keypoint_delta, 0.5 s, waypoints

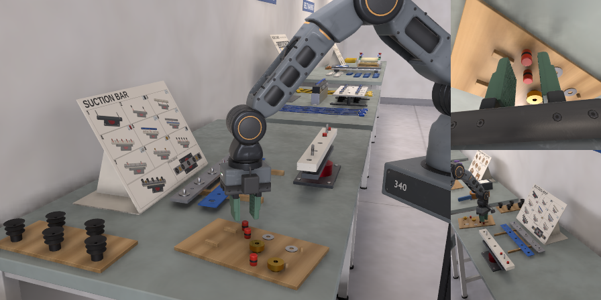R 41 365 837, 0 100 0, 97 0 23, 29. Base. Camera 416, 0 27 96, 100 0 0

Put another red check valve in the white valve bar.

R500518500 B500500500
